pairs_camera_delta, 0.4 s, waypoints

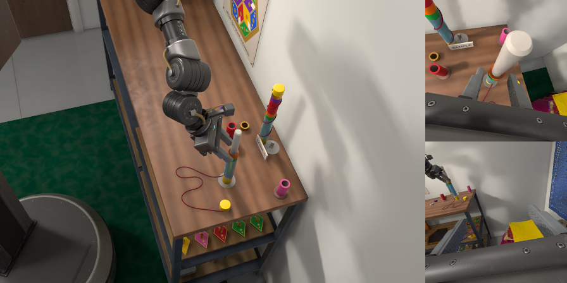R -392 437 936, 93 -13 33, 30 81 -51, 110. L 42 23 1237, 55 50 67, -10 84 -54, 42. Base. Camera 1218, 8 -53 -84

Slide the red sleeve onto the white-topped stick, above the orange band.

R: position x=+0 y=+0 z=+0 | L: position x=-24 y=-29 z=+43 rotation rx=+0.0 ry=+0.3 rz=+1.7 | base forward=+0 left=+0 turn_left=+0.0
